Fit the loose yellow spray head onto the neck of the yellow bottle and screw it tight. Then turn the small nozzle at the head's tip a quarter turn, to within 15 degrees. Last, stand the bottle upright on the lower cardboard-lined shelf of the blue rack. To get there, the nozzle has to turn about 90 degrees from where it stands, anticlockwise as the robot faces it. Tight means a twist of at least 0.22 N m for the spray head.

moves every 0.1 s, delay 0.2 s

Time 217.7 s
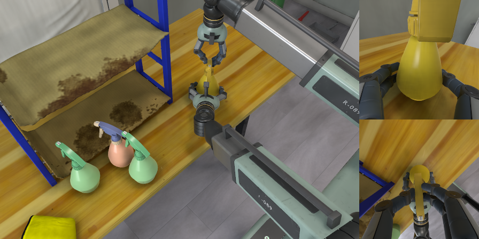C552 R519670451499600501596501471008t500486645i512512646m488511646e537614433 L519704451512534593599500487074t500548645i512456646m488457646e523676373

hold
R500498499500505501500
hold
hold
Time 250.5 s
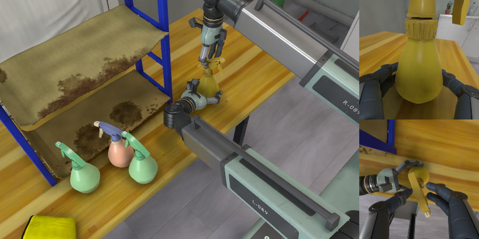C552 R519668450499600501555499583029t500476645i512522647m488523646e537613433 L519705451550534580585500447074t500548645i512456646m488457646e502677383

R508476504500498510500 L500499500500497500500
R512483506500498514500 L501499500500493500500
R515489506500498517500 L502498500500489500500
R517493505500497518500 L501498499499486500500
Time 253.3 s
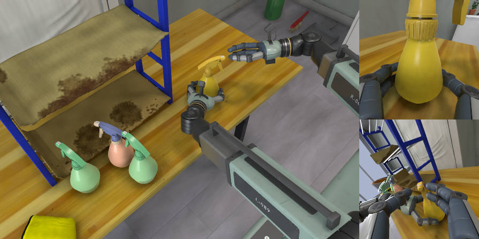C552 R538666451401511496501538593029t500476645i512522647m488522646e606655429 L519705451528534590595500470073t500548645i512456646m488457646e514676376

hold
R499499499
hold
hold
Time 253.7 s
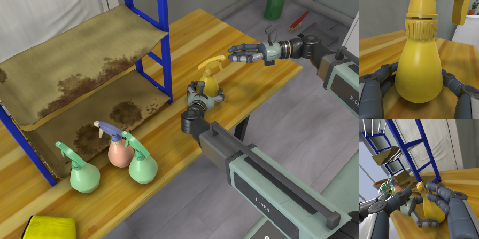C552 R538666451401510497500538593029t500476645i512522647m488522646e606657429 L519705451528534590595500470073t500548645i512456646m488457646e514676376

hold
hold
hold
hold
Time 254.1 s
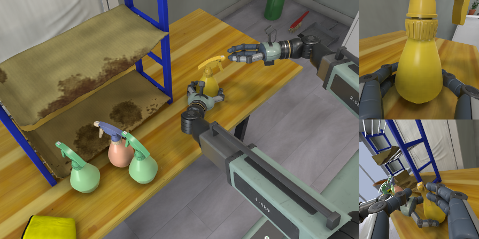C552 R538666451401510496500538593029t500476645i512522647m488522646e606656429 L519705451528534590595500470073t500548645i512456646m488457646e514676376

hold
hold
hold
hold
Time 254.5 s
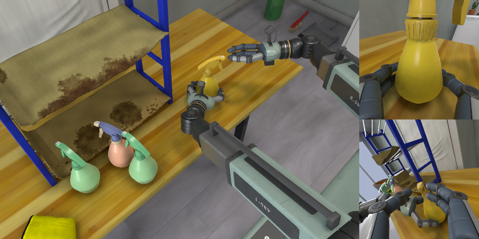C552 R538666451401510496500538593029t500476645i512522647m488522646e606656429 L519705451528534590595500470073t500548645i512456646m488457646e514676376

hold
hold
hold
hold
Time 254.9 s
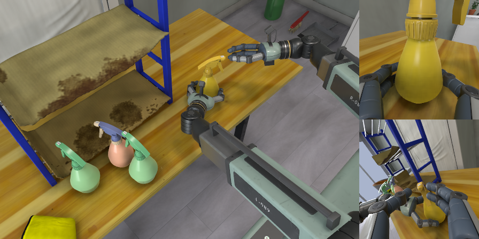C552 R538666451401510496500538593029t500476645i512522647m488522646e606656429 L519705451528534590595500470073t500548645i512456646m488457646e514676376

hold
hold
hold
hold
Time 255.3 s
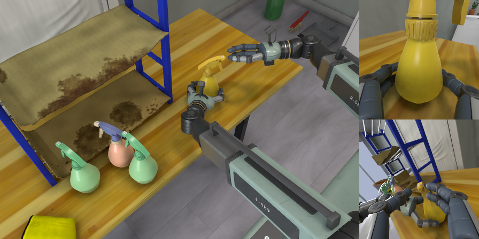C552 R538666451401510496500538593029t500476645i512522647m488522646e606656429 L519705451528534590595500470073t500548645i512456646m488457646e514676376

hold
hold
hold
hold
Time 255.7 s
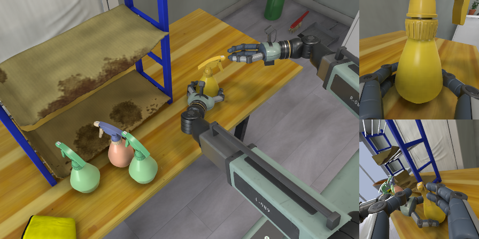C552 R538666451401510496500538593029t500476645i512522647m488522646e606656429 L519705451528534590595500470073t500548645i512456646m488457646e514676376

hold
hold
hold
hold
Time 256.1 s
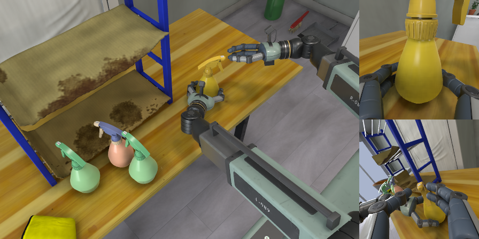C552 R538666451401510496500538593029t500476645i512522647m488522646e606656429 L519705451528534590595500470073t500548645i512456646m488457646e514676376

hold
hold
hold
hold
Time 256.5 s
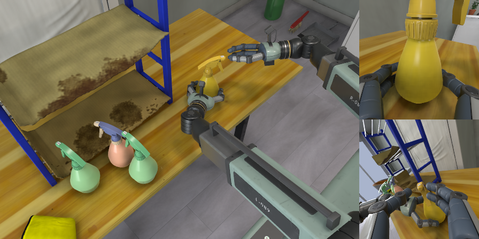C552 R538666451401510496500538593029t500476645i512522647m488522646e606656429 L519705451528534590595500470073t500548645i512456646m488457646e514676376

hold
hold
hold
hold
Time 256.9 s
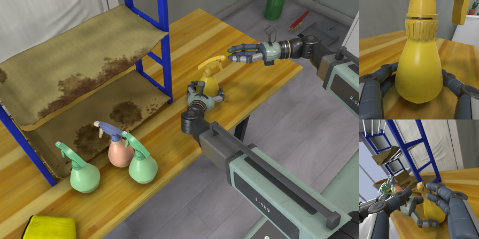C552 R538666451401510496500538593029t500476645i512522647m488522646e606656429 L519705451528534590595500470073t500548645i512456646m488457646e514676376

hold
hold
hold
hold
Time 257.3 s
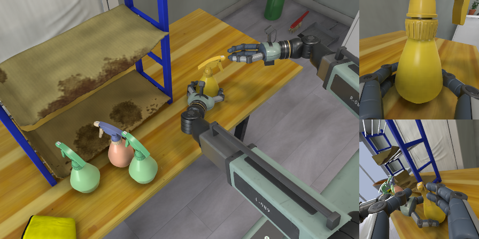C552 R538666451401510496500538593029t500476645i512522647m488522646e606656429 L519705451528534590595500470073t500548645i512456646m488457646e514676376

hold
hold
hold
hold
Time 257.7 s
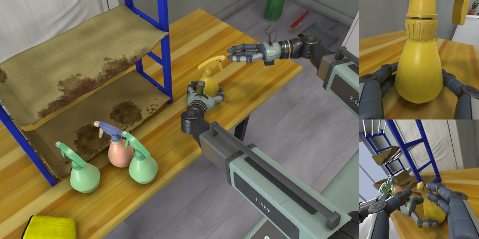C552 R538666451401510496500538593029t500476645i512522647m488522646e606656429 L519705451528534590595500470073t500548645i512456646m488457646e514676376

hold
hold
hold
hold
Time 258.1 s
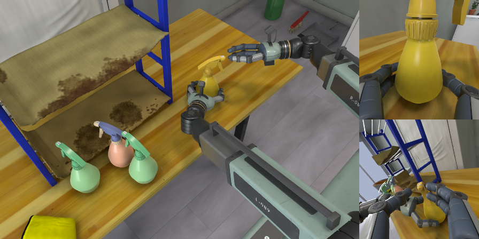C552 R538666451401510496500538593029t500476645i512522647m488522646e606656429 L519705451528534590595500470073t500548645i512456646m488457646e514676376

hold
hold
hold
hold
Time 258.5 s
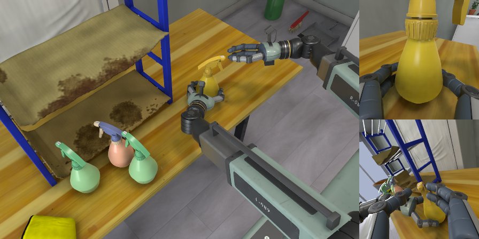C552 R538666451401510496500538593029t500476645i512522647m488522646e606656429 L519705451528534590595500470073t500548645i512456646m488457646e514676376

hold
hold
hold
hold
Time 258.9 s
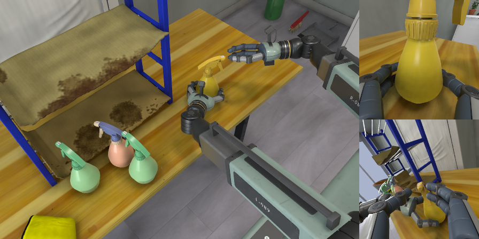C552 R538666451401510496500538593029t500476645i512522647m488522646e606656429 L519705451528534590595500470073t500548645i512456646m488457646e514676376

hold
hold
hold
hold
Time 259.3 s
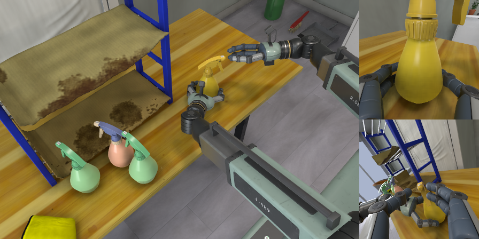C552 R538666451401510496500538593029t500476645i512522647m488522646e606656429 L519705451528534590595500470073t500548645i512456646m488457646e514676376

hold
hold
hold
hold
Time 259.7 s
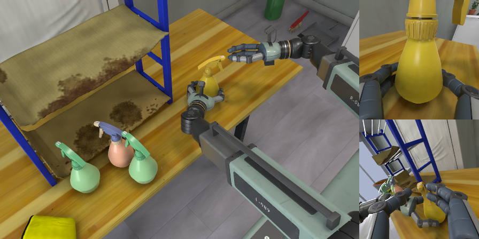C552 R538666451401510496500538593029t500476645i512522647m488522646e606656429 L519705451528534590595500470073t500548645i512456646m488457646e514676376

hold
hold
hold
hold
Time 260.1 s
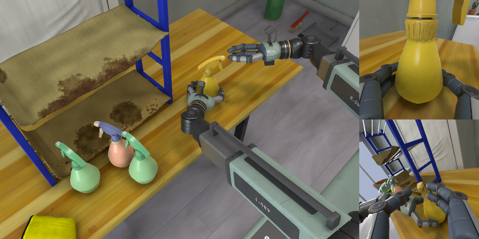C552 R538666451401510496500538593029t500476645i512522647m488522646e606656429 L519705451528534590595500470073t500548645i512456646m488457646e514676376

hold
hold
hold
hold
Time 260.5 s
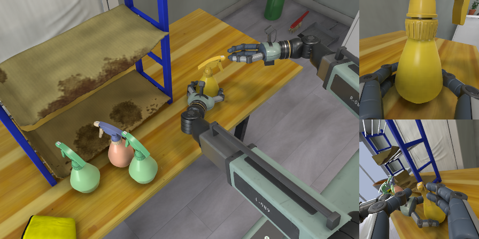C552 R538666451401510496500538593029t500476645i512522647m488522646e606656429 L519705451528534590595500470073t500548645i512456646m488457646e514676376

hold
hold
hold
hold
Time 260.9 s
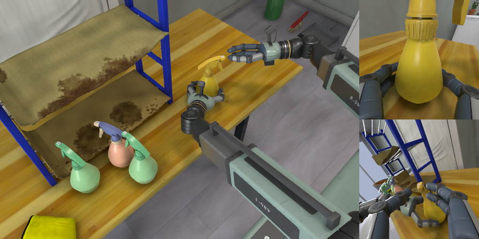C552 R538666451401510496500538593029t500476645i512522647m488522646e606656429 L519705451528534590595500470073t500548645i512456646m488457646e514676376

hold
hold
hold
hold
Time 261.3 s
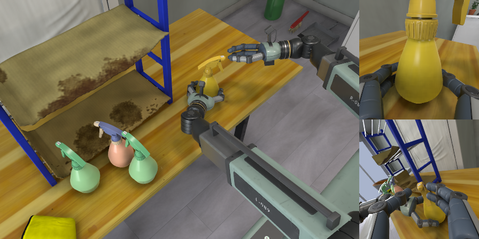C552 R538666451401510496500538593029t500476645i512522647m488522646e606656429 L519705451528534590595500470073t500548645i512456646m488457646e514676376

hold
hold
hold
hold
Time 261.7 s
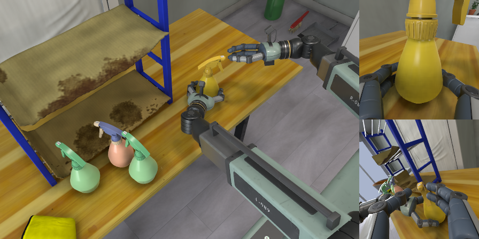C552 R538666451401510496500538593029t500476645i512522647m488522646e606656429 L519705451528534590595500470073t500548645i512456646m488457646e514676376

hold
hold
hold
hold
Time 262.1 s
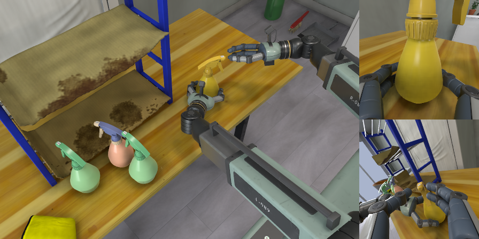C552 R538666451401510496500538593029t500476645i512522647m488522646e606656429 L519705451528534590595500470073t500548645i512456646m488457646e514676376

hold
hold
hold
hold
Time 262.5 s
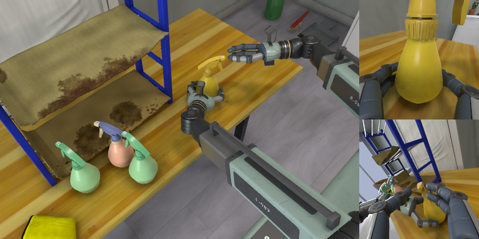C552 R538666451401510496500538593029t500476645i512522647m488522646e606656429 L519705451528534590595500470073t500548645i512456646m488457646e514676376

hold
hold
hold
hold
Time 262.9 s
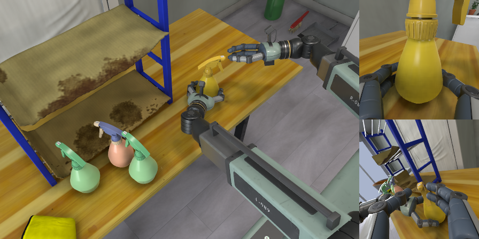C552 R538666451401510496500538593029t500476645i512522647m488522646e606656429 L519705451528534590595500470073t500548645i512456646m488457646e514676376

hold
hold
hold
hold
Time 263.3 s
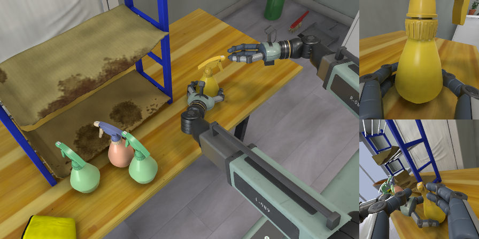C552 R538666451401510496500538593029t500476645i512522647m488522646e606656429 L519705451528534590595500470073t500548645i512456646m488457646e514676376

hold
hold
hold
hold
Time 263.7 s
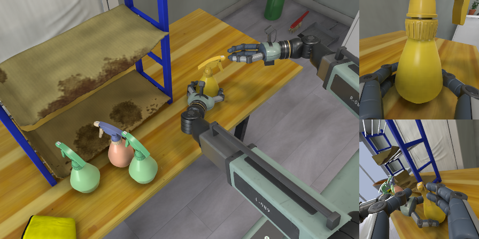C552 R538666451401510496500538593029t500476645i512522647m488522646e606656429 L519705451528534590595500470073t500548645i512456646m488457646e514676376

hold
hold
hold
hold
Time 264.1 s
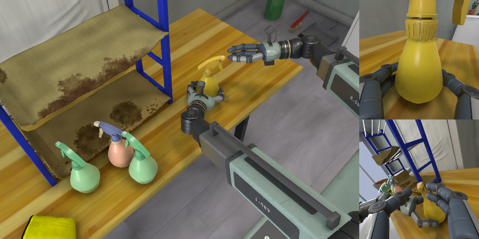C552 R538666451401510496500538593029t500476645i512522647m488522646e606656429 L519705451528534590595500470073t500548645i512456646m488457646e514676376

hold
hold
hold
hold
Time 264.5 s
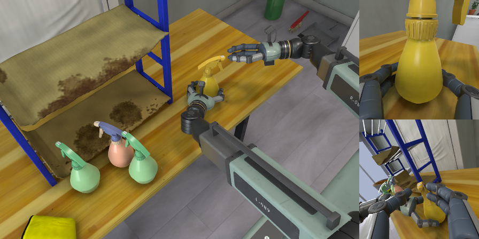C552 R538666451401510496500538593029t500476645i512522647m488522646e606656429 L519705451528534590595500470073t500548645i512456646m488457646e514676376

hold
hold
hold
hold
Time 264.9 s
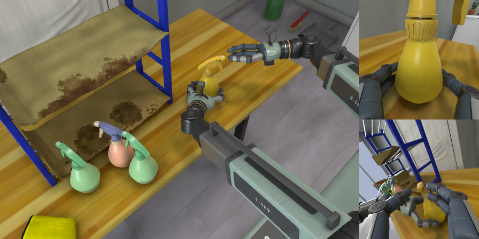C552 R538666451401510496500538593029t500476645i512522647m488522646e606656429 L519705451528534590595500470073t500548645i512456646m488457646e514676376

hold
hold
hold
hold
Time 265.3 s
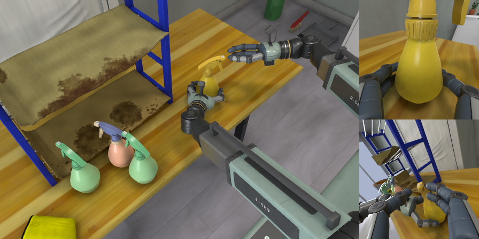C552 R538666451401510496500538593029t500476645i512522647m488522646e606656429 L519705451528534590595500470073t500548645i512456646m488457646e514676376

hold
hold
hold
hold
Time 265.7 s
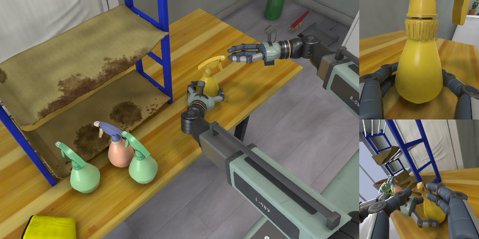C552 R538666451401510496500538593029t500476645i512522647m488522646e606656429 L519705451528534590595500470073t500548645i512456646m488457646e514676376

hold
hold
hold
hold
